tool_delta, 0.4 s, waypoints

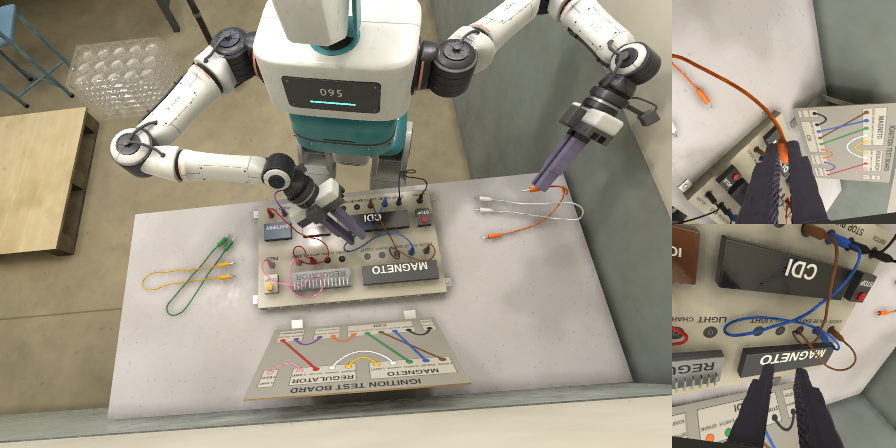R -26 871 306, 59 75 -31, 81 -54 24, 22. L 379 749 372, -46 68 -57, -8 -67 -74, 10. Base. Camera 1017, -8 93 36, 100 9 0

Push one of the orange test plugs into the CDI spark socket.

R494407440495514557500 L496589421473525562490 B500500500
